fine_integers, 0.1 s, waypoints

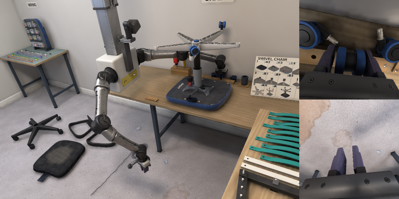R 436 -435 394, -1 0 -100, -94 33 1, 18. L 671 547 689, 1 27 -96, 100 -3 0, 60. Base. Camera 1197 -1262 1640, -51 68 -52, 84 53 -14
43578,-43503,39423,18130,-25576,-65,1774,67093,54685,68916,-21107,-20372,-2898,5955,0,0,0

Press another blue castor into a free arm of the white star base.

43571,-43458,39397,18208,-25536,-35,1774,67122,54651,69069,-21102,-20371,-2911,1955,0,-4,1
